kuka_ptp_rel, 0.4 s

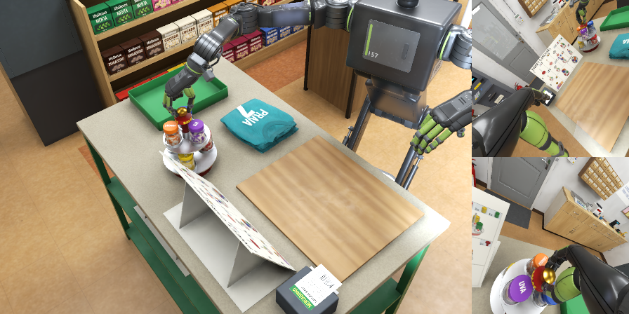R joints 88 53 -74 73 -126 82 -123, 617 -437 1065, 1 1 -100, 78 -63 0, 25, tips 14 28 124, 24 68 125, 6 68 125, -10 41 57, -22 41 52. L joints 94 61 -56 99 99 -90 1, 466 271 1202, -1 0 -100, -77 64 1, 96, tips 15 12 123, 21 -106 124, 4 -106 125, -13 -107 122, -28 -104 102. Torso joints 440. Base. Camera 1328 367 1955, -53 -44 -73, -60 80 -6

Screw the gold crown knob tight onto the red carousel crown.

R: PTP_REL {A1 2.18, A2 -11.34, A3 -2.29, A4 -13.35, A5 -6.58, A6 17.08, A7 26.02}
R: GRIP(9.5)
R: SET_thumb({thumb_x -0.6, thumb_y -5.4, thumb_z 0.9})
R: SET_index({index_x 0.4, index_y 1.5, index_z 0.5})
R: SET_middle({middle_x 0.2, middle_y 2.1, middle_z 0.6})
R: SET_ring({ring_x 0.4, ring_y 0.4, ring_z -0.1})
R: SET_little({little_x -0.7, little_y 1.6, little_z -1.4})
L: PTP_REL {A1 0.08, A2 0.07, A3 0.04, A4 0.26, A5 0.04, A6 -0.04, A7 0.20}
